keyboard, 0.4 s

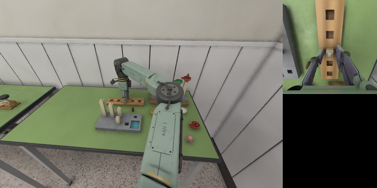R -113 484 611, 0 100 0, 6 0 100, 36. Base. Camera 530, 0 59 81, 100 0 0

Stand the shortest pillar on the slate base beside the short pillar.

> f3
